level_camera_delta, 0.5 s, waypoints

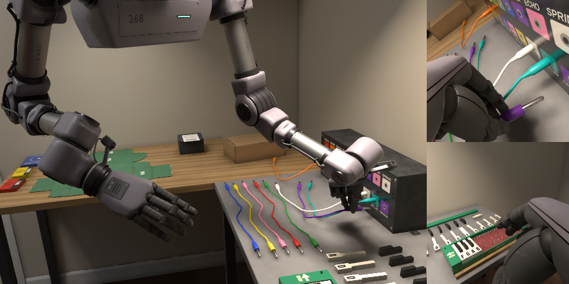R -104 344 676, 58 75 33, 67 -21 -71, 96, tips 15 -12 123, 26 105 124, 5 106 125, -16 106 122, -40 102 103. L 365 520 998, 9 100 1, 14 0 -99, 5, tips 13 -36 124, 21 -57 127, 5 -55 125, -12 -43 56, -28 -40 50. Base. Camera 596, -2 29 96, 100 6 0

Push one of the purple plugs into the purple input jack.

R500500500t500500500i500500500r500500500 L502505500500498500495t505472489i499518493m500513494r500501500l500500500 B500500500
